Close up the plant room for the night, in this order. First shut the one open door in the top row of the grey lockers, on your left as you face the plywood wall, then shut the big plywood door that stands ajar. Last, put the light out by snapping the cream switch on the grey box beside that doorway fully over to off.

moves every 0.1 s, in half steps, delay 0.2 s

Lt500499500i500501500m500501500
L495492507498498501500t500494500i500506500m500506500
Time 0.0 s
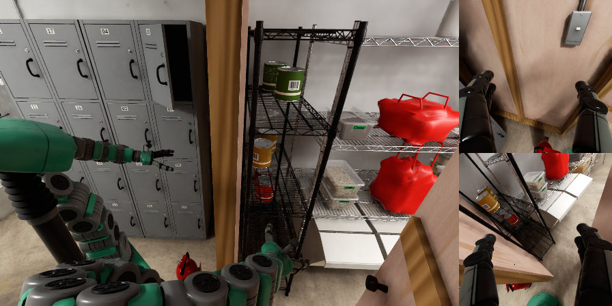C530 R547645354548550572565534433126t500425646i512574647m488574647e459588280 L426644476593529523522504403126t500575645i512426647m488426647e339588413

L489480519497492503500t500488500i500512500m500512500
L481460536495486504500t500488500i500512500m500512500
L470438552494478505500t500490500i500511500m500511500
L463424563493474508500t500493500i500511500m500511500
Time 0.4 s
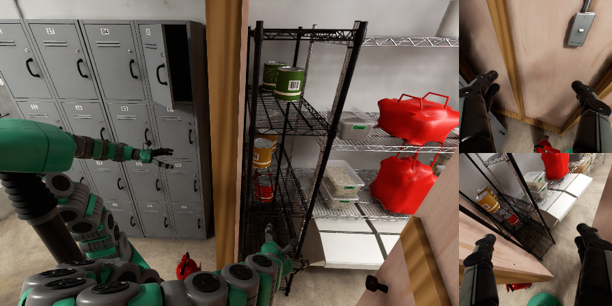C530 R547645354548550572565534432126t500425646i512574647m488574647e459588280 L424642479592531525526503403114t500567646i512435647m488435647e340586412

L462418567493470508500t500495500i500511500m500511500
L461420570492470506500t500495500i500504500m500504500
L463420571494468505500t500494500i500504500m500504500e558458489
L463420571494468505500t500495500i500499500m500499500
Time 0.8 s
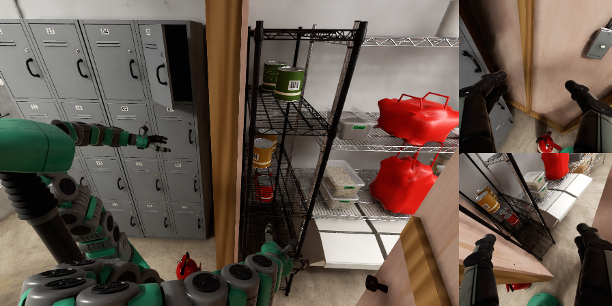C530 R547645354548550572565534432126t500425646i512574647m488574647e459588280 L416627492584538539542500409092t500557646i512448647m488448647e349576407

L463418571494468505500t500495501i500508500m500508500
L463420571494468505500t500501500i500502500m500502500
L463420571495468504500t500499500i500500499m500500499
L463420571498468504500t500487499i500508500m500508500
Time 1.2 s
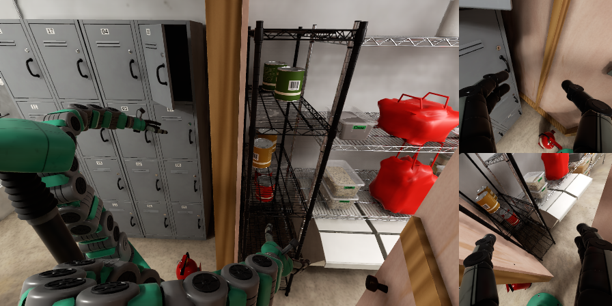C530 R547645354548550572565534432126t500425646i512574647m488574647e459588280 L409610507572544553560498420083t500552646i512451647m488451647e361567407

L464420573498466504500t500498499i500499500m500499500
L465418572500466503500t500496499i500504500m500504500
L467420573500466503500t500505500i500496500m500496500
L473434563501472502500t500503500
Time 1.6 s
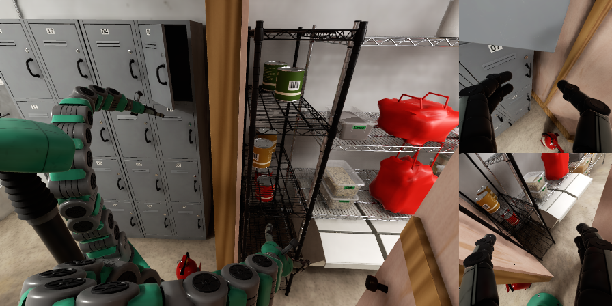C530 R547645354548550572565534432126t500425646i512574647m488574647e459588280 L401594521557549566576498435075t500546646i512454647m488454647e371562412

L484452547503478500500
L491472528503488500500
L497492513503494500500
L498498504
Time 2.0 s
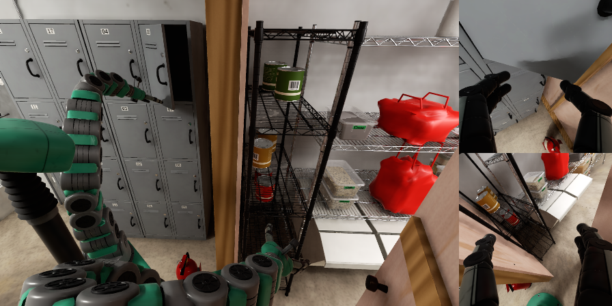C530 R547645354548550572565534432126t500425646i512574647m488574647e459588280 L397581533544551574586500449081t500550646i512452647m488452647e377560420

Le507502499
hold
hold
hold
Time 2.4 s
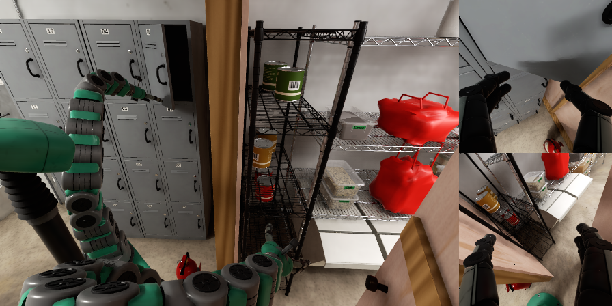C530 R547645354548550572565534432126t500425646i512574647m488574647e459588280 L396581534543550575587500450081t500550646i512451647m488451647e379560421

L509500508
L518500519500498500500
L532500533500496500500
L545500543500492500500
L551502551502488499500
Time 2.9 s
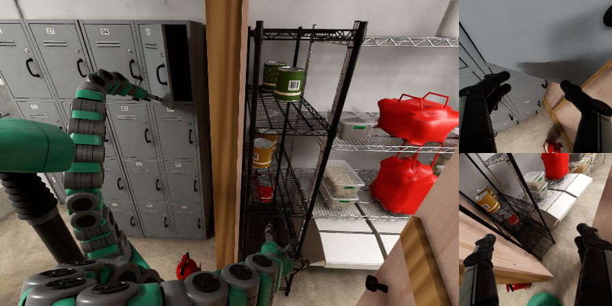C530 R547645354548550572565534432126t500425646i512574647m488574647e459588280 L398581535542550575587500451081t500550646i512451647m488451647e380561422

L554500554502482499500
L552498558502478499500
L546498560502478499500
L539500564503476497500
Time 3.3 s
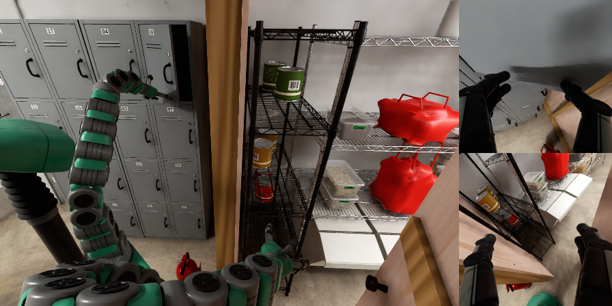C530 R547645354548550572565534432126t500425646i512574647m488574647e459588280 L408581545536551578591500458081t500550646i512451647m488451647e388564430

L533500563503474497500
L526500554504476499500
L516500541503482500500
L510500531502488499500
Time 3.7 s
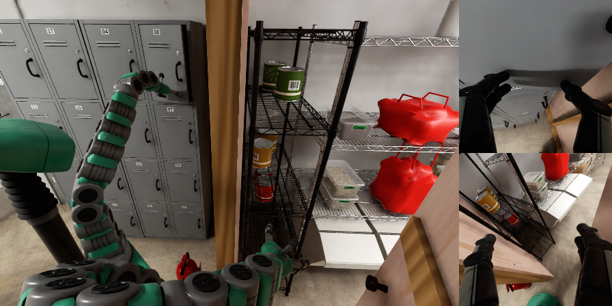C530 R547645354548550572565534432126t500425646i512574647m488574647e459588280 L416581558522551583597500475081t500550646i512451647m488451647e396569442

L505500525502492499500
hold
hold
L501498502502500499500
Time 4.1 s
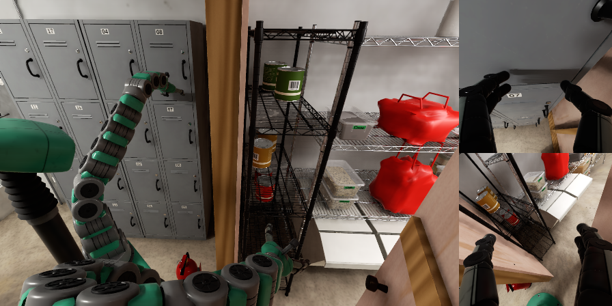C530 R547645354548550572565534432126t500425646i512574647m488574647e459588280 L418581565513551585599500485081t500550646i512451647m488451647e396574450

hold
L500500500
R503500500t500503500i500498500m500498500 L499500496t500496500i500503500m500502500
R516500497497506505500t500508500i500492500m500492500 L501500482498502501500t500491500i500508500m500508500
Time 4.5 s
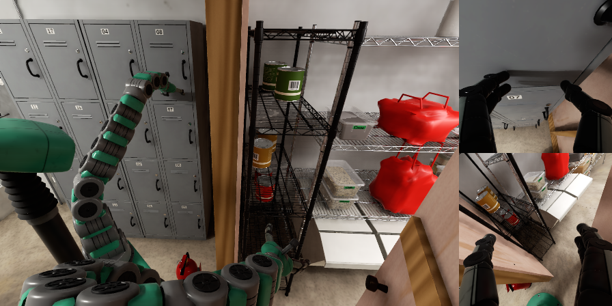C530 R547645354548550572565534432126t500425646i512574647m488574647e459588280 L418581566512550586599500486081t500550646i512451647m488451647e396574451

R532500495492514509500t500512500i500488500m500488500 L501502460496506501500t500488500i500512500m500512500
R547500495487522513500t500511500i500489500m500489500 L505508429490512503500i500512500m500512500
R557502495487528516500t500508499i500490499m500490499 L510514404485518507500t500492500i500512500m500512500e525474423
R565502494485530517500t500506500i500489500m500489500 L517524394482522509500t500490500i500512500m500512500
